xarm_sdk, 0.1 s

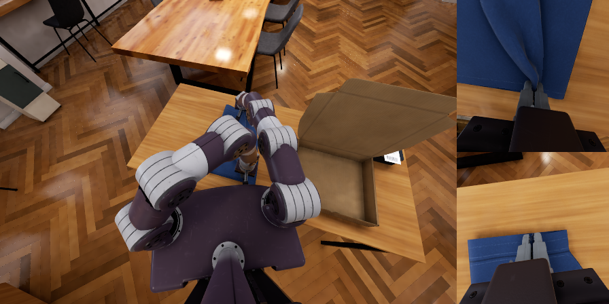R 702 -212 36, 46 -18 -87, -37 -93 0, 7. L 264 -130 36, -1 1 -100, -43 -90 -1, 7. Base. Camera 6 -11 840, 45 -6 -89, -14 -99 0
right.set_servo_cartesian([702.3, -211.8, 36.2, -180.0, -29.9, -21.4])
right.set_gripper_position(66)
left.set_servo_cartesian([263.7, -129.5, 36.5, -179.6, 0.9, -25.5])
left.set_gripper_position(59)
base.move(0.0, 0.0, 0.0)

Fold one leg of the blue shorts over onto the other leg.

right.set_servo_cartesian([701.5, -212.4, 35.8, -180.0, -29.8, -21.4])
right.set_gripper_position(138)
left.set_servo_cartesian([263.8, -129.2, 37.0, -179.6, 0.8, -25.5])
left.set_gripper_position(69)
base.move(0.1, 0.2, 0.0)
